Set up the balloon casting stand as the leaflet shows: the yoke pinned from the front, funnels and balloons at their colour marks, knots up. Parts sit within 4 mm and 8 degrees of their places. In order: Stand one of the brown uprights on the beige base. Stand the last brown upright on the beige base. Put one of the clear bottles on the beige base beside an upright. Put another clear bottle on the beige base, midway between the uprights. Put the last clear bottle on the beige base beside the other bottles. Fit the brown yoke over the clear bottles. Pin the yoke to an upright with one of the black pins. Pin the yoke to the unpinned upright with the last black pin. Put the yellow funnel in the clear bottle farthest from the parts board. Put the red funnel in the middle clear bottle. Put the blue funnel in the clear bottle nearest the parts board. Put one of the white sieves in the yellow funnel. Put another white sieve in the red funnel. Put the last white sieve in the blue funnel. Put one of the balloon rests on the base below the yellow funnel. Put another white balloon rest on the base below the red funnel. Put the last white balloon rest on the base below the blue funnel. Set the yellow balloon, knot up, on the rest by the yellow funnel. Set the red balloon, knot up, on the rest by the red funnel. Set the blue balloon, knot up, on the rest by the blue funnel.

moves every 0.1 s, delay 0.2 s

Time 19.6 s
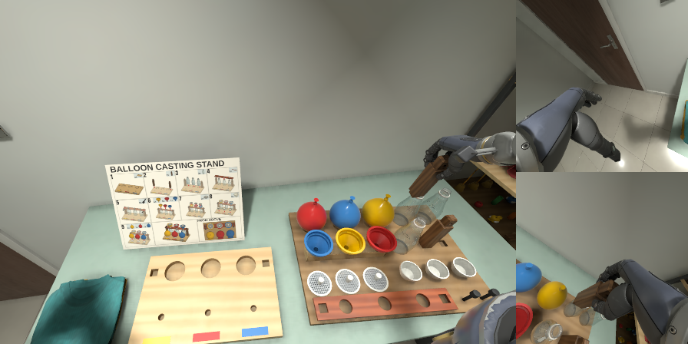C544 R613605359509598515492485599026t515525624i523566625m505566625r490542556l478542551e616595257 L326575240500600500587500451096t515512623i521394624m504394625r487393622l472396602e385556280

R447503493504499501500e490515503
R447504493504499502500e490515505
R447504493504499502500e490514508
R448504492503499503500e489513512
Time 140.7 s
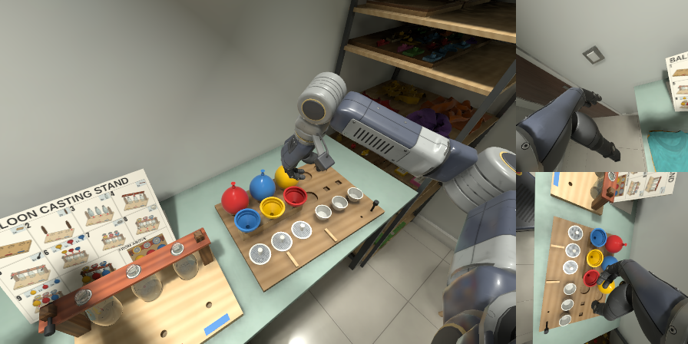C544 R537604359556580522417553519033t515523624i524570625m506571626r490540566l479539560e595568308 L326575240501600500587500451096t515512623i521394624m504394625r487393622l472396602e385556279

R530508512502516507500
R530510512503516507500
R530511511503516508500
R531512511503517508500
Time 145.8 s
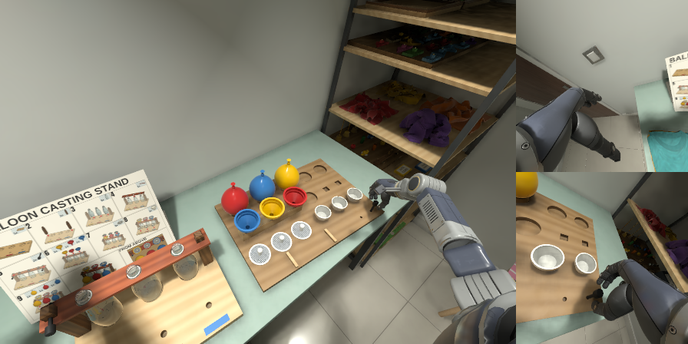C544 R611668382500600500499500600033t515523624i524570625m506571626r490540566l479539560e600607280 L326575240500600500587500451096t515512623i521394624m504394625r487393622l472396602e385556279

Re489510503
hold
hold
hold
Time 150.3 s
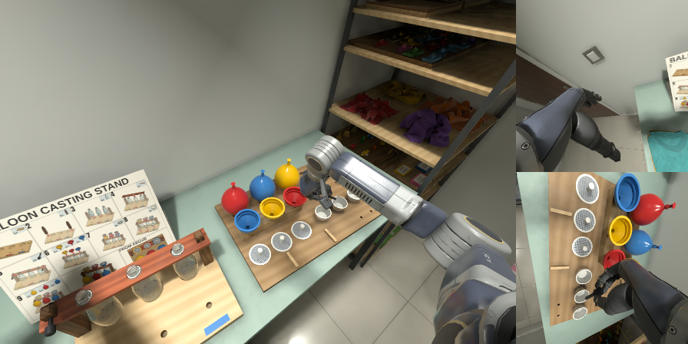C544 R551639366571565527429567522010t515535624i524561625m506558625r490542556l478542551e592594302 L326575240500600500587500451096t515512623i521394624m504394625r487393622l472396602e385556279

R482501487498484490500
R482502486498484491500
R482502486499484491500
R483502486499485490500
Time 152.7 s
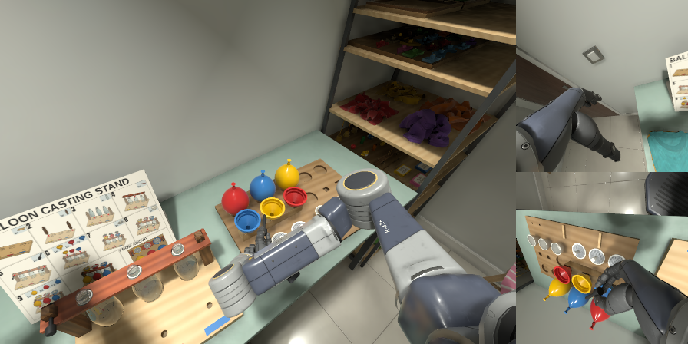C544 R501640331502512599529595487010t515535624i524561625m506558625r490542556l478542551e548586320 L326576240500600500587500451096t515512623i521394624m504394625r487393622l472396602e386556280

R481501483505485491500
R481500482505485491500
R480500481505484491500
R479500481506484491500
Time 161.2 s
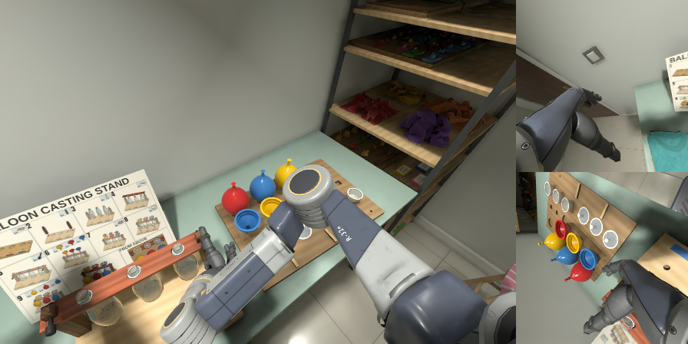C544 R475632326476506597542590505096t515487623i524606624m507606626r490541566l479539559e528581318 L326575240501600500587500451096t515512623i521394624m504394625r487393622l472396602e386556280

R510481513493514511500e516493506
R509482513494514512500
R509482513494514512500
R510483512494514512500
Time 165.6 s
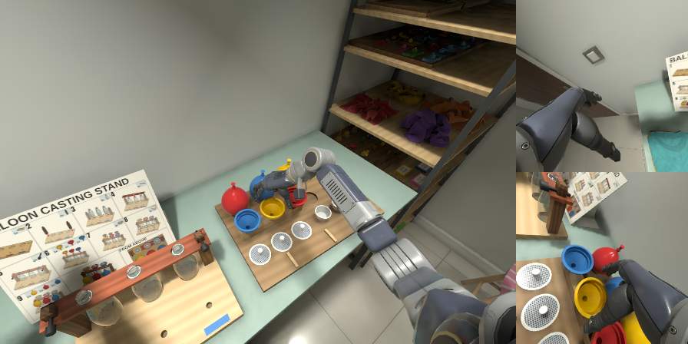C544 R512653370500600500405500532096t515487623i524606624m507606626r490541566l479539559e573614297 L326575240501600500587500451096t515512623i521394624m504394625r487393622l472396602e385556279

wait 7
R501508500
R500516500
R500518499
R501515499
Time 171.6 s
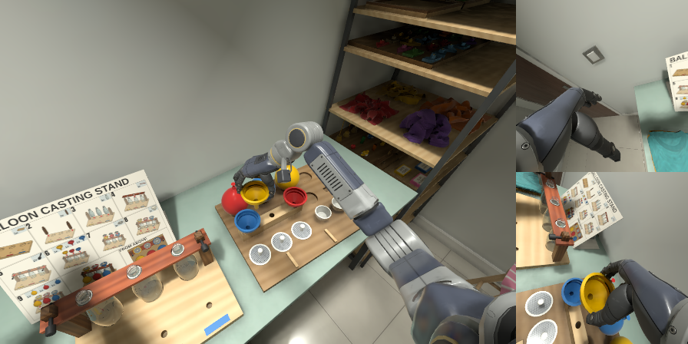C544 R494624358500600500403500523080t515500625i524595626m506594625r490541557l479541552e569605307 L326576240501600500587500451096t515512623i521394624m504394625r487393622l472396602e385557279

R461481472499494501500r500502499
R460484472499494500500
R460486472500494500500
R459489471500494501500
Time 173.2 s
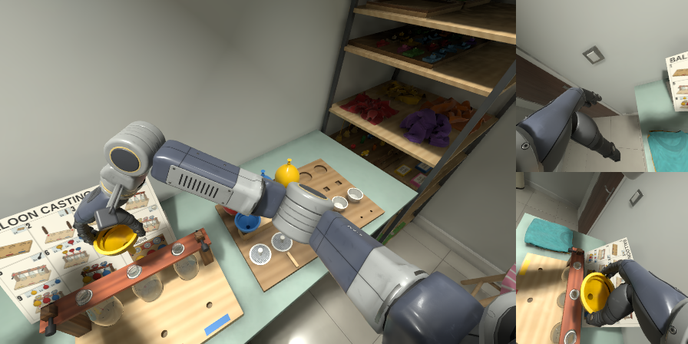C544 R421607310501600500401501488080t515500625i524595626m506594625r490543556l478541551e515586310 L326575240500600500587500451096t515512623i521394624m504394625r487393622l472396602e386556279

R463510474500496501500e468491479
R470511478501497501500e473494480
R477509483501498501500e480494483
R486509489500499501500
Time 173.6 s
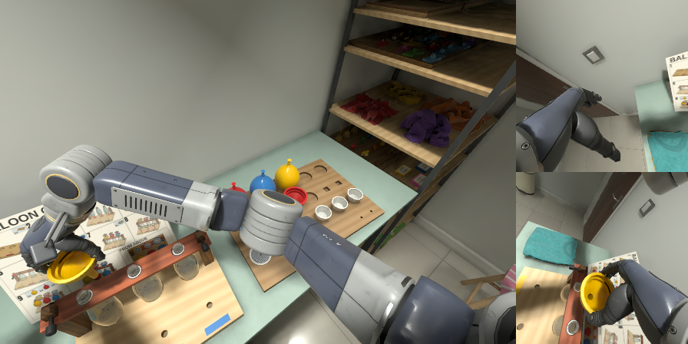C544 R404612298501600499402501481080t515500625i524595626m506594625r490543556l478541551e502582302 L327575240500600500587500451096t515512623i521394624m504394625r487393622l472396602e386556280

R492508493
R497508496
R500506498
R502505499
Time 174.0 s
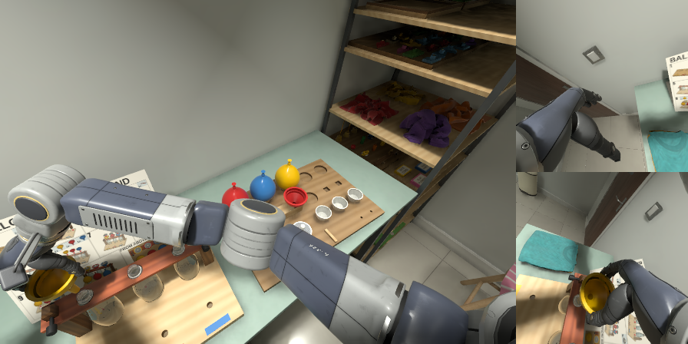C544 R397616294500600500402500479080t515500625i524595626m506594625r490543556l478541551e498582298 L327576240500600500587500451096t515512623i521394624m504394625r487393622l472396602e386556280

R502504499
hold
hold
hold
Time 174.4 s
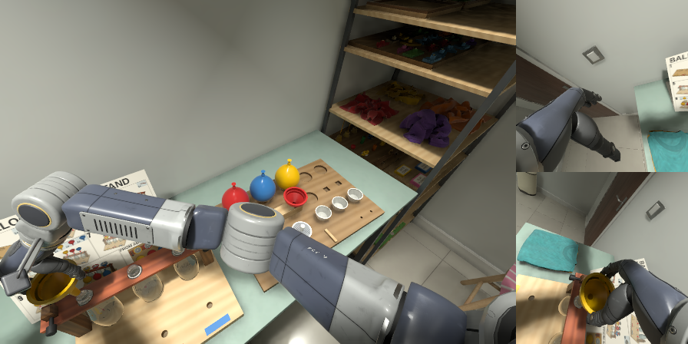C544 R397619294500600500402500479080t515500625i524595626m506594625r490543556l478541551e498583298 L327576240501600500587500451096t515512623i521394624m504394625r487393622l472396602e386556280

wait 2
R502500499
R503502499500500502500
R504504500
R504505500499500502500
R503505499
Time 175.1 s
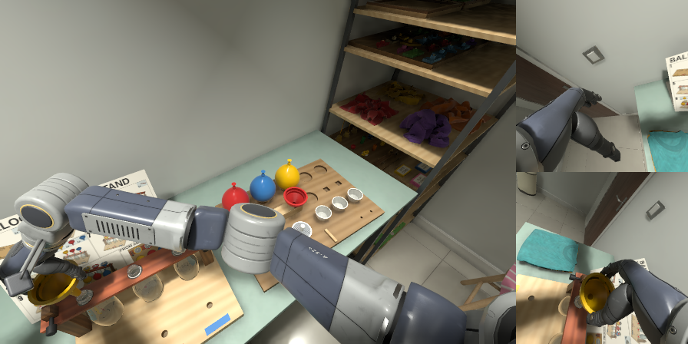C544 R398619294498600500402498479080t515500625i524595626m506594625r490543556l478541551e500585299 L327576240501600500587500451096t515512623i521394624m504394625r487393622l472396602e386556280

R502505498
R501504498
R501505499
R502505499
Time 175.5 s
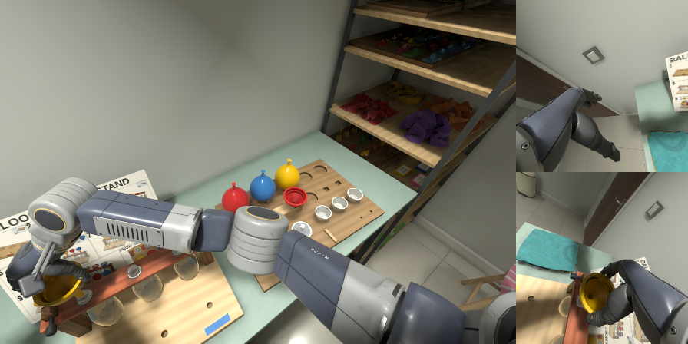C544 R398622294497600499402497480080t515500625i524595626m506594625r490543556l478541551e501587299 L327575240501600500587500451096t515512623i521394624m504394625r487393622l472396602e386556280

R502505499
R502504499
R501504499
R501505499
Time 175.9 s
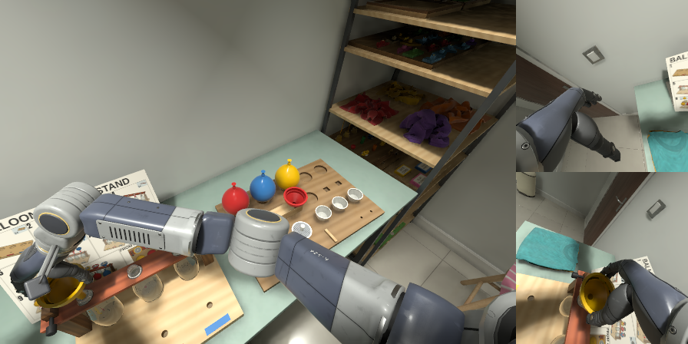C544 R398624294497600499402497480080t515500625i524595626m506594625r490543556l478541551e501588298 L327576240501600500587500451096t515512623i521394624m504394625r487393622l472396602e386556280

R502505499
R502504499
R501504499
R501505499
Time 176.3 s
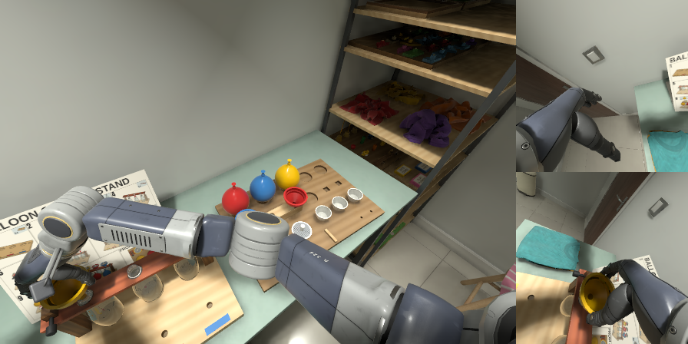C544 R398627294497600499402497479080t515500625i524595626m506594625r490543556l478541551e501589298 L327576240501600500587500451096t515512623i521394624m504394625r487393622l472396602e386556280

R502505499
R502505499
R502504499
hold
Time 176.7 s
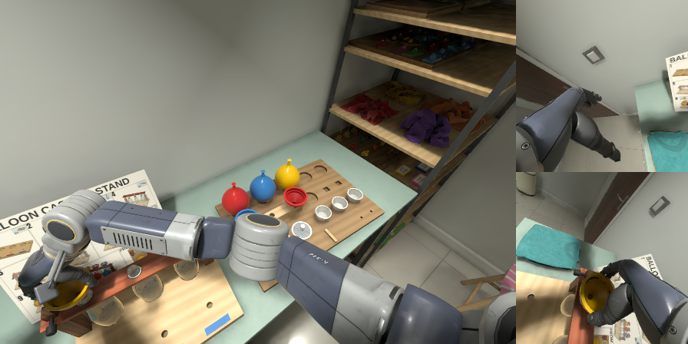C544 R398629294497600499402497479080t515500625i524595626m506594625r490543556l478541551e501590297 L327576240501600500587500451096t515512623i521394624m504394625r487393622l472396602e386556280

hold
Rt501511500i499497500m500493500
Rt500504500i500499500m500497500
Rt500499500i500501500m500501500
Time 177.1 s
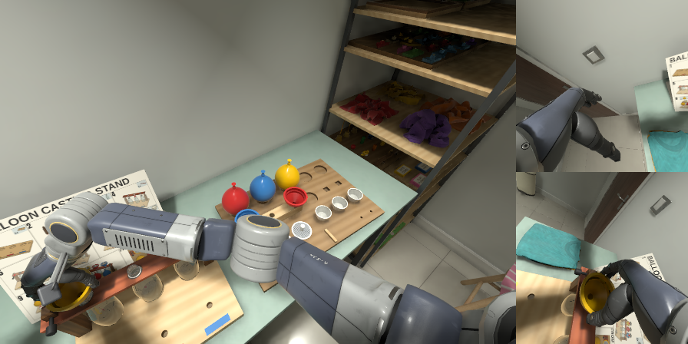C544 R398630294497600499402497479080t515500625i523595626m506594625r490543556l478541551e501590297 L327575240501600500587500451096t515512623i521394624m504394625r487393622l472396602e386556280

Rt500498500i500502500m500502500
Rt500497500i500503500m500503500
Rt500497500m500504500
Rt500492499i500506499m500510500r500500503l501498502
Rt500493499i500506499r500498506l500498505
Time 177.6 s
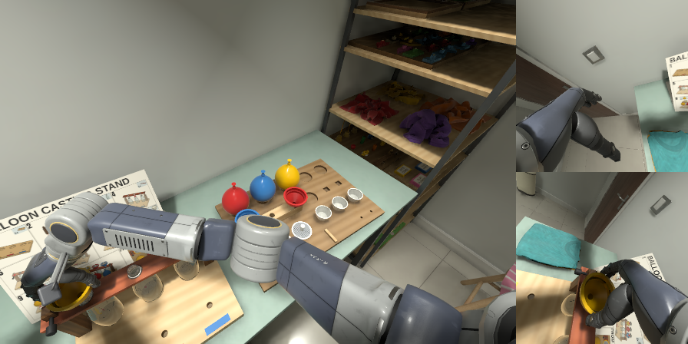C544 R398630294497600499402497480087t515496624i524598626m506597625r490543556l478541551e501590297 L327576240501600500587500451096t515512623i521394624m504394625r487393622l472396602e386556280

Rt500495499r500496505l500498505
Ri500502500r500498505
Rt500499500r500501503l501500502
Rr500501503l501500502
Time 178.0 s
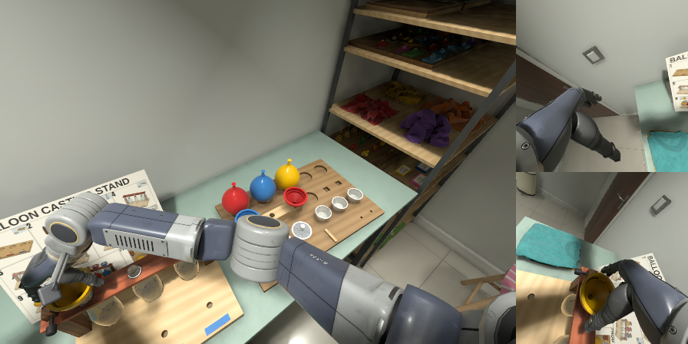C544 R398630294497600499402497479096t515489623i524603625m506606625r490540562l478539556e501590297 L327575240501600500587500451096t515512623i521394624m504394625r487393622l472396602e386556280

Rr500500502
Ri500501500l500500502
Rr500499501
hold
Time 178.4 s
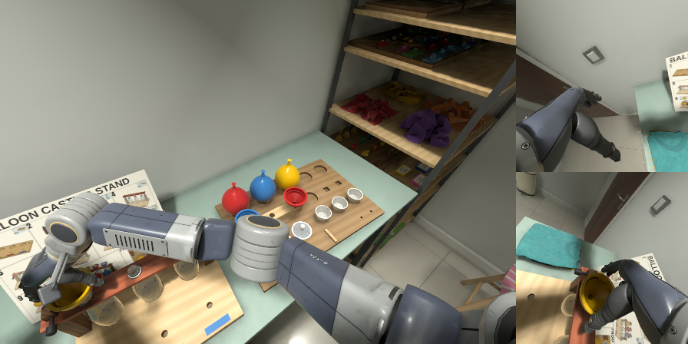C544 R398630294497600499402497479096t515488623i524606624m506606625r490541565l479539558e501590297 L327575240501600500587500451096t515512623i521394624m504394625r487393622l472396602e386556280

hold
R501498499
R501496499
R502490499
R503484499
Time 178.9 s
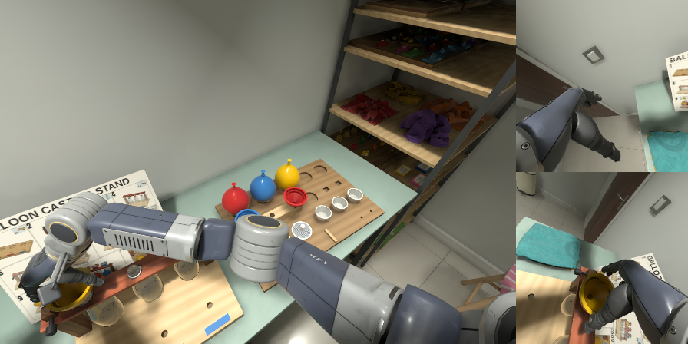C544 R398630294497600499402497480096t515488623i524606624m506606625r490540566l478539559e501590297 L327575240501600500587500451096t515512623i521394624m504394625r487393622l472396602e386556280

R510482504
R518483510500501500500
R529485519500502500500e522502519
R538485524500503500500e530504522
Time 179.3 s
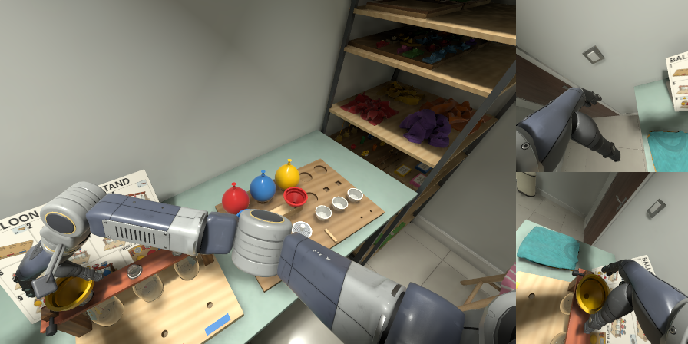C544 R402623297497600499402497480096t515488623i524606624m506606625r490540566l478539559e504589301 L327576240501600500587500451096t515512623i521394624m504394625r487393622l472396602e386556280

R542487527500504500500
R544489528500504499500
R545493529500504499500
R545496529500504499500
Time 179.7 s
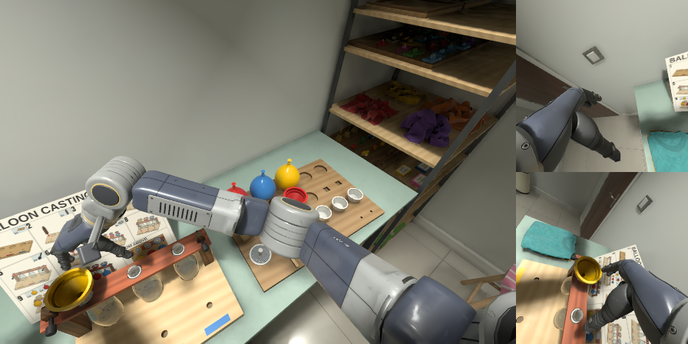C544 R419617308497600499401497486096t515488623i524606624m506606625r490540566l478539559e519592309 L327575240501600500587500451096t515512623i521394624m504394625r487393622l472396602e386556279

R545501528499505499500e536510508
R545505528499505499500e536510506
R545510528500505499500
R544512527500505499500
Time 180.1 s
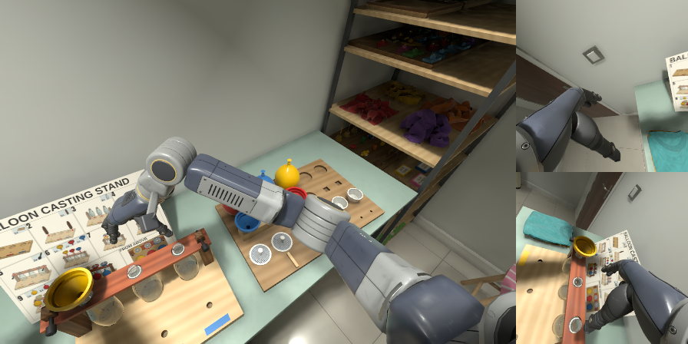C544 R438617321497600499400497493096t515488623i524606624m506606625r490540566l478539559e535597313 L326575240501600500587500451096t515512623i521394624m504394625r487393622l472396602e386556279

R543515526500506499500
R543517526500506499500
R543518526500505499500
R543517526500505500500e529510491
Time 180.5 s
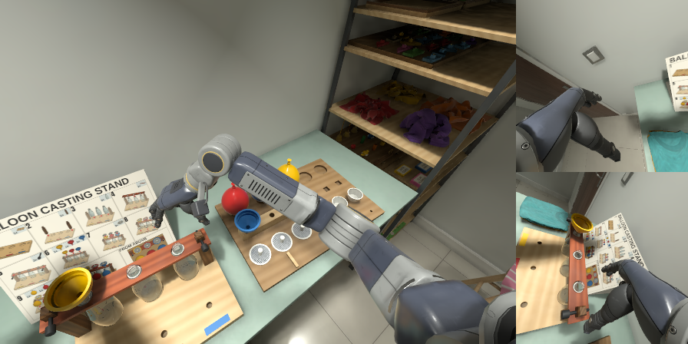C544 R457624334498600499400498502096t515488623i524606624m506606625r490540566l478539559e550604310 L326575240501600500587500451096t515512623i521394624m504394625r487393622l472396602e385556279

R543516527500506500500
R544515527501506499500
R544514527501506499500
R544513527500506499500
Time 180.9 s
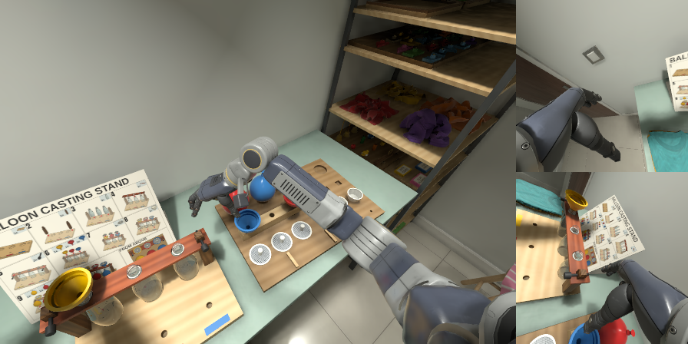C544 R476631346498600500401498510096t515488623i524606624m506606625r490540566l478539559e562609305 L326575240501600500587500451096t515512623i521394624m504394625r487393622l472396602e385556279

R544512527500506499500
R544512527500505500500e517499495
R544512527500505500500
R544512528500505499500
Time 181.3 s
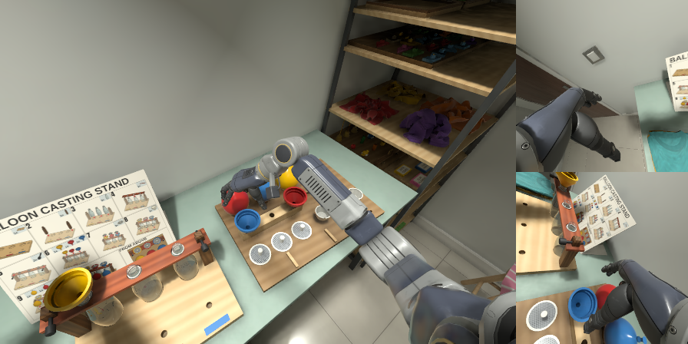C544 R495637358499600500402499519096t515488623i524606624m506606625r490540566l478539559e570611301 L326575240501600500587500451096t515512623i521394624m504394625r487393622l472396602e385556279

R544512528500505499500
R544512527501505500500
R543512526501505500500
R542512526500504499500
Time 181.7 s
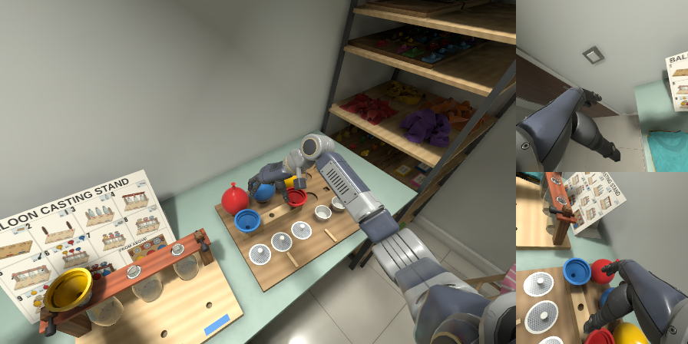C544 R514643370499600500403499526096t515488623i524606624m506606625r490540566l478539559e574610300 L326575240501600500587500451096t515512623i521394624m504394625r487393622l472396602e385556279

R536511522500503499500
R529510518501503500500
R522508512e504492505
R516506508
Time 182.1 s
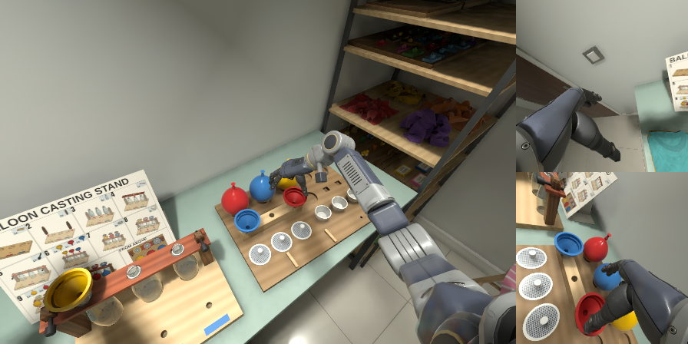C544 R529648380499600500405500531096t515488623i524606624m506606625r490540566l478539559e576607302 L326575240501600500587500451096t515512623i521394624m504394625r487393622l472396602e385556279

R509506504500501499500
R504506501
R502505500
R501504499
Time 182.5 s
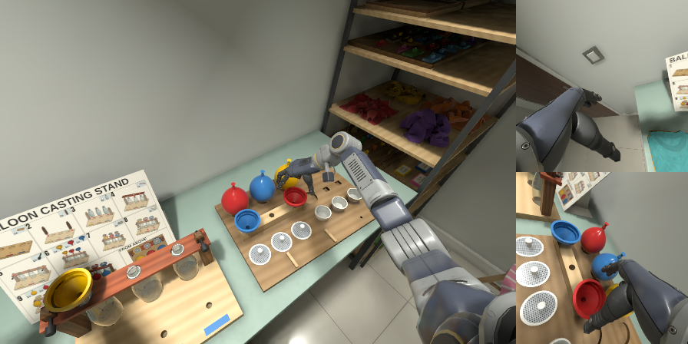C544 R534651383500600500405500532096t515488623i524606624m506606625r490540566l478539559e577605304 L326575240500600500587500451096t515512623i521394624m504394625r487393622l472396602e385556279

hold
R501500499
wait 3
R501508499
R501517499
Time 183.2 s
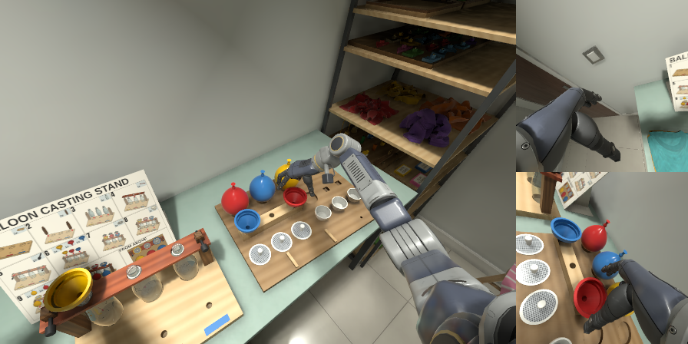C544 R534652383500600500405500532096t515488623i524606624m506606625r490540566l478539559e576605303 L326575240501600500587500451096t515512623i521394624m504394625r487393622l472396602e385556279

R501519499
R501515499
R501509499
hold
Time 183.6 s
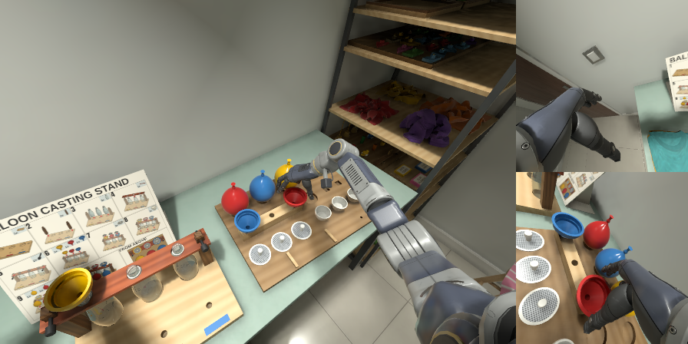C544 R534659383500600500405500532096t515488623i524606624m506606625r490540566l478539559e575607303 L326575240501600500587500451096t515512623i521394624m504394625r487393622l472396602e385556279

hold
hold
Rt500505501i500495501m500495500
hold
Rt500504501i500494501m500495500
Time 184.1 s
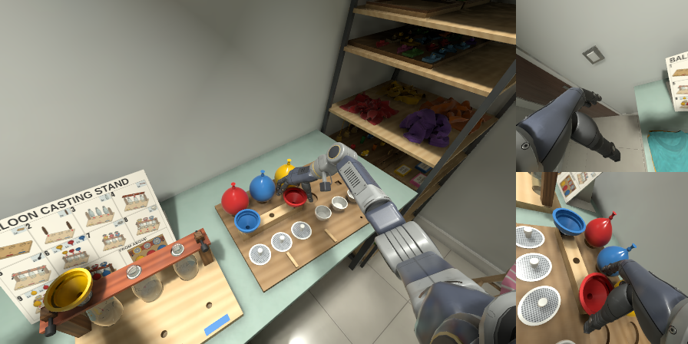C544 R534661383500600500405500532096t515488623i524606624m506606625r490540566l478539559e574607303 L326575240501600500587500451096t515512623i521394624m504394625r487393622l472396602e385556279

Rt500506500i500494500m500495500
Rm500495500
Rt500505500i500496500m500495500
Rt500505500i500495500m500495500
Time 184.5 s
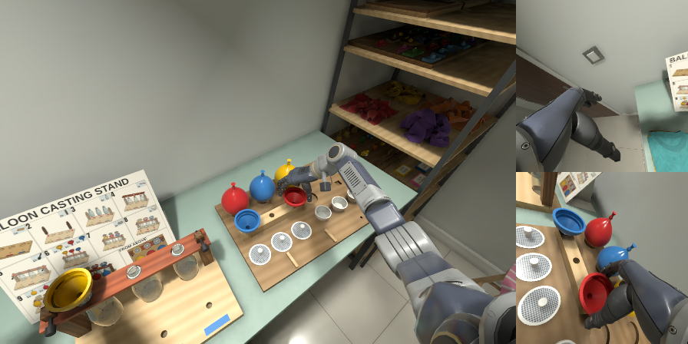C544 R534661383500600500405500532087t515496624i524596626m506599625r490540566l478539559e574607303 L326575240501600500587500451096t515512623i521394624m504394625r487393622l472396602e385556279

Rt500501500i500499500m500495500
Ri500501500m500495500
Rt500506501i500498500m500499500
Rt500513501i499494501m500497500r500500498l501501498
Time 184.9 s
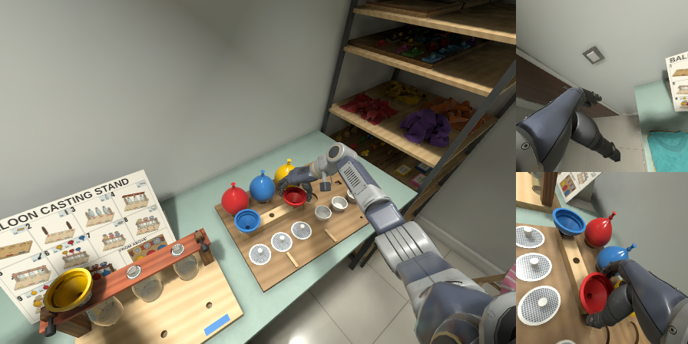C544 R534661383500600500405500532082t515497624i524595625m506594625r490540566l478539559e574607303 L326575240501600500587500451096t515512623i521394624m504394625r487393622l472396602e385556279

Rt500518501i499492501m500494500r500500497
R501494498i499492501m500493500r500500497l501500497
R501485499i500491501m500492500r500500497l500500498
R500477499r500500497l500500498
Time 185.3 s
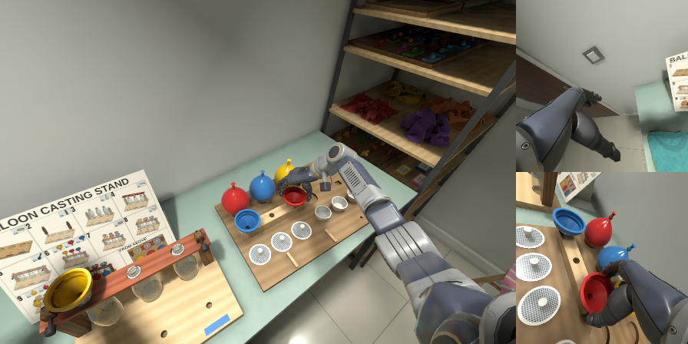C544 R534660383500600500405500532080t515500624i524595625m506594625r490540563l479540557e575607303 L326575240501600500587500451096t515512623i521394624m504394625r487393622l472396602e385556279

R500473498r500500497l500500498
R494474494
R484476488t501516501r500501497l501501498
R474476481501500500500e503504495
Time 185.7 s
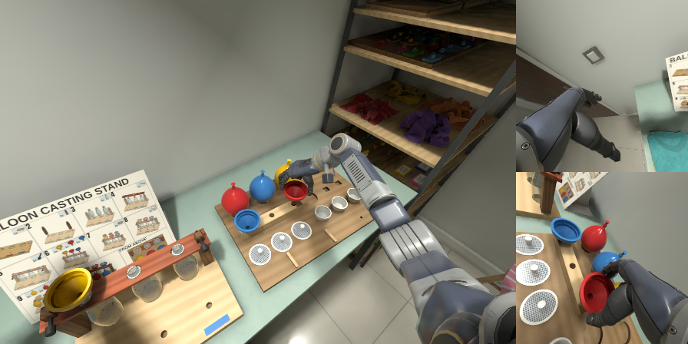C544 R533649382500600500405500533080t515500624i524594626m506594625r490540560l479540554e577605303 L326575240500600500587500451096t515512623i521394624m504394625r487393622l472396602e385556279

R467475476502500500500r500501498l500501498e502506494
R463474474504500499500e499507495
R463474473505499499500e497506497
R463474473506499499500i499492501r499501499l500501499
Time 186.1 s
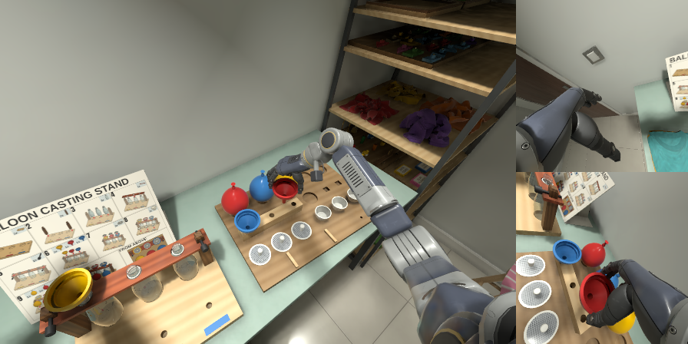C544 R519638374501600504405500533080t515500624i524594626m506594625r490541557l479541552e577608300 L326575240500600500587500451096t515512623i521394624m504394625r487393622l472396602e385556279

R462475473507500499500
R462475472508500500500
R462475472507500501500r500501499
R462476472506499502500
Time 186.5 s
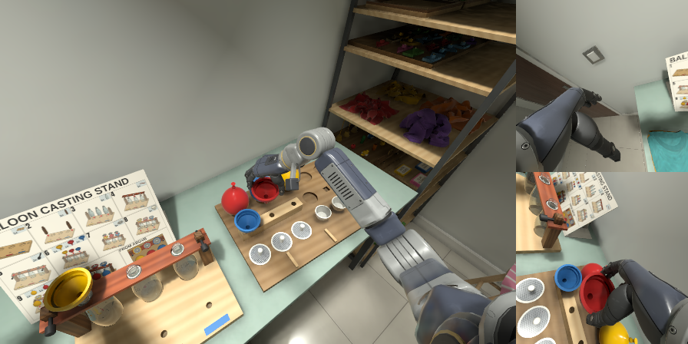C544 R502627362503599515405498532080t515500624i524594626m506594625r490542557l478542551e575610300 L326575240501600500587500451096t515512623i521394624m504394625r487393622l472396602e385556279

R462478472505499502500
R462479472503500502500e484493512
R461480473501499503500
R460482472499499503500
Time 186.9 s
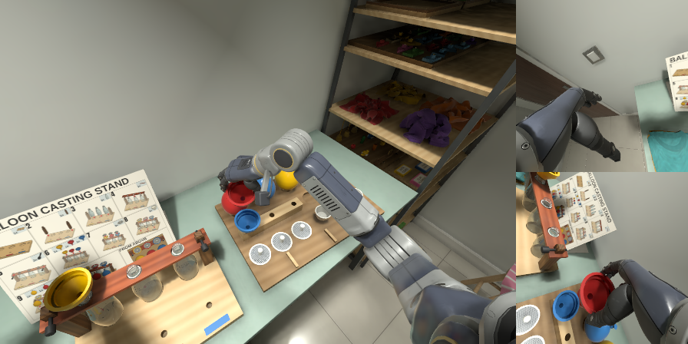C544 R484617351500598522405493531080t515500624i524594626m506594625r490542556l478542551e568609304 L326575240500600500587500451096t515512623i521394624m504394625r487393622l472396602e385556279

R460485472497500503500
R459489472495499502500
R458493472494499501500
R458497471493500500500
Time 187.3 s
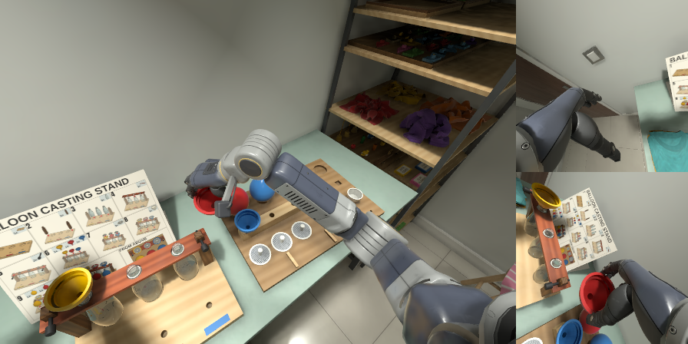C544 R466611339497598518405491531080t515500624i524594626m506594625r490542556l478542551e556605309 L326575240500600500587500451096t515512623i521394624m504394625r487393622l472396602e385556279

R458500471492500500500e464487507
R458501471492500499500
R458502471493500499500
R458503472495499499500
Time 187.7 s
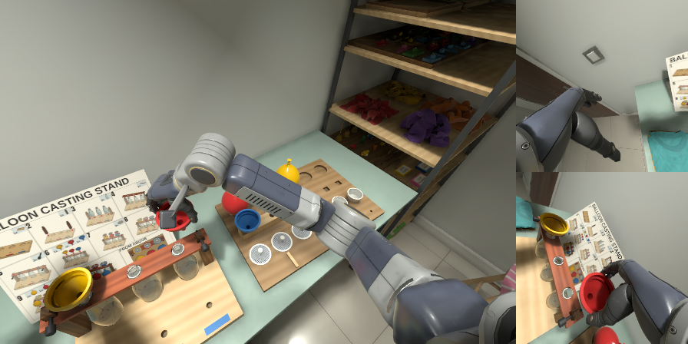C544 R446611326498600506405496531080t515500624i524594626m506594625r490542556l478542551e540599312 L326575240500600500587500451096t515512623i521394624m504394625r487393622l472396602e386556279

R458504472497499499500
R463505474
R471504478
R479505484
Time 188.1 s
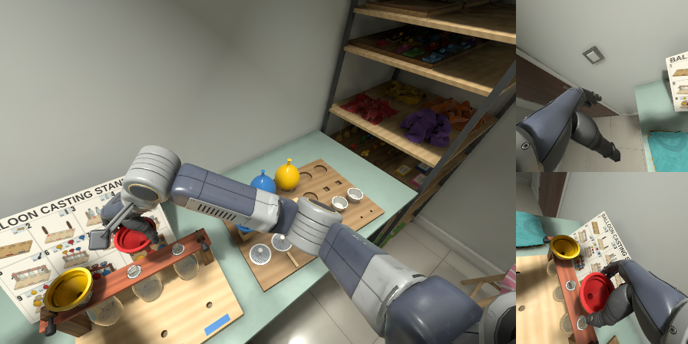C544 R428613314500600500405500531080t515500624i524594626m506594625r490542556l478542551e524595310 L326575240500600500587500451096t515512623i521394624m504394625r487393622l472396602e386556279

R487506489
R493506494e495498498
R498506498
R501506499
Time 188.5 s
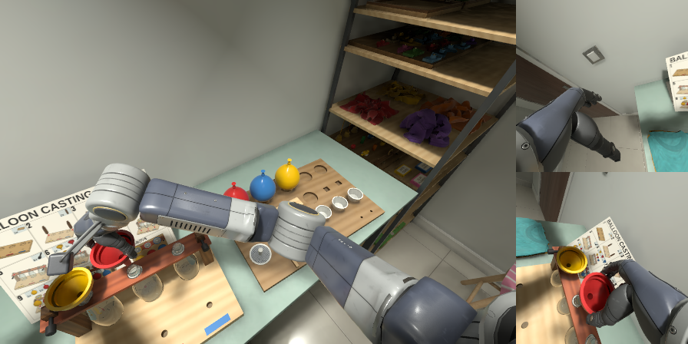C544 R421616309500600501405500531080t515500624i524594626m506594625r490542556l478542551e518594308 L327575240500600500587500451096t515512623i521394624m504394625r487393622l472396602e386556280

R502505499
R502502499
hold
hold
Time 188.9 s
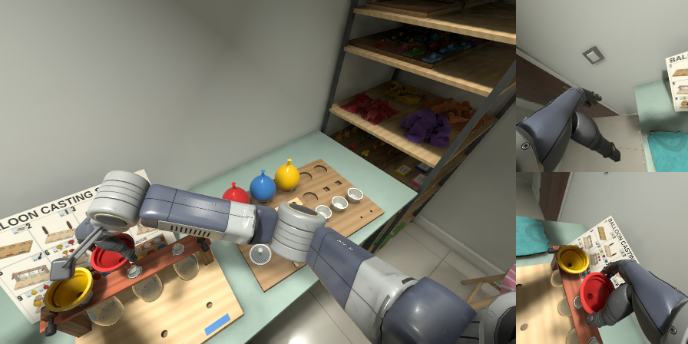C544 R421618309500600501405499531080t515500624i524594626m506594625r490542556l478542551e519596307 L326575240501600500587500451096t515512623i521394624m504394625r487393622l472396602e386556280

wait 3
R502501499
R503503499499500501500
R503504499
R504504499499500501500
R503504498
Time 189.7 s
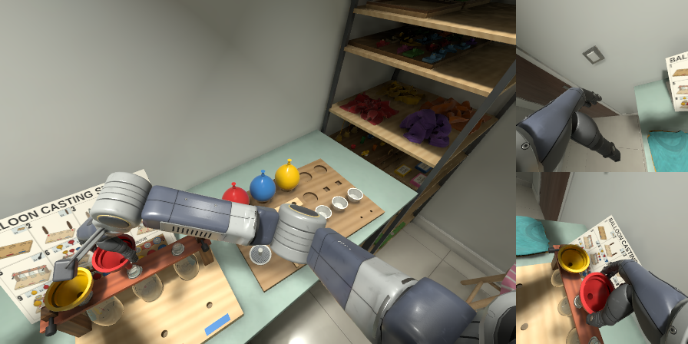C544 R421619309499600500405499531080t515500624i524594626m506594625r490542556l478542551e520597307 L326575240501600500587500451096t515512623i521394624m504394625r487393622l472396602e386556280

R502505498
R501505499
R502505499
R502505499
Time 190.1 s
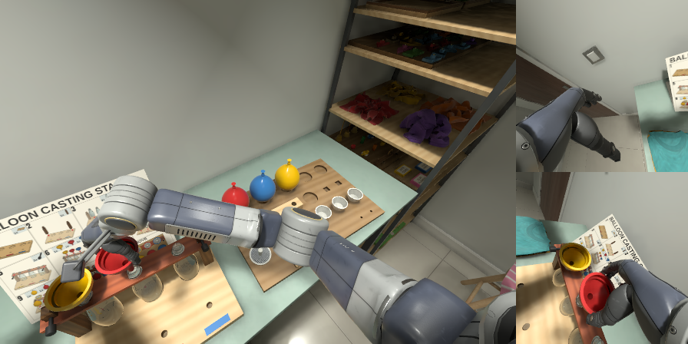C544 R422622309498600499405499531080t515500624i524594626m506594625r490542556l478542551e521599307 L326575240501600500587500451096t515512623i521394624m504394625r487393622l472396602e386556280

R501505499
R501505499
R501505499
R502504499
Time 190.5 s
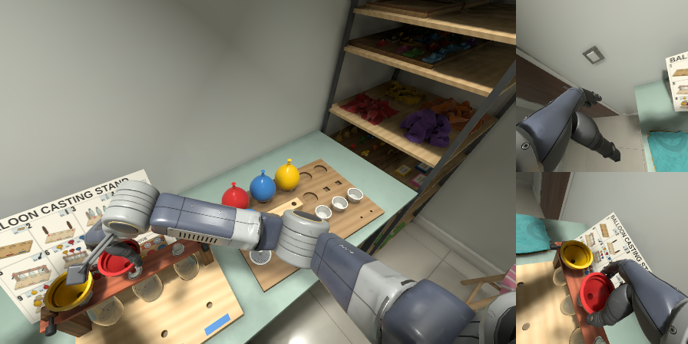C544 R422624309499600499405499531080t515500624i524594626m506594625r490542556l478542551e521600306 L326575240501600500587500451096t515512623i521394624m504394625r487393622l472396602e386556280

R502504499
R501505499
R501505499
R501505499
